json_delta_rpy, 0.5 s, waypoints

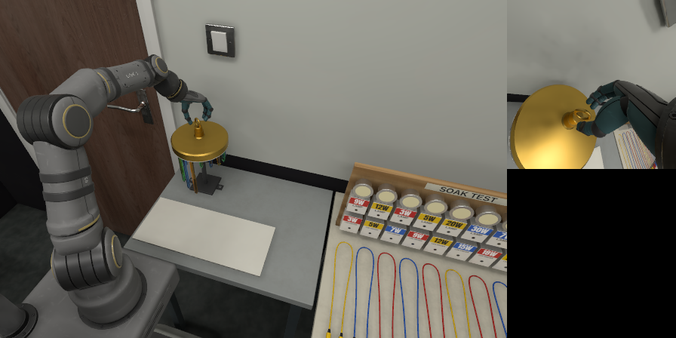R 563 5 291, 0 0 -100, 75 -66 0, 35, tips 12 16 104, 20 63 105, 6 63 105. Base. Camera -151 -391 847, 69 21 -69, 30 -95 1

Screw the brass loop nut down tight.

{"arm": {"position": {"x": -1.5, "y": -1.2, "z": 26.5}, "thumb": {"thumb_x": 0.2, "thumb_y": -0.2, "thumb_z": 0.0}, "index": {"index_x": 0.1, "index_y": 0.3, "index_z": 0.1}, "middle": {"middle_x": -0.1, "middle_y": 0.5, "middle_z": 0.0}}, "base": {"forward": 0.0, "left": 0.1, "turn_left": 0.0}}
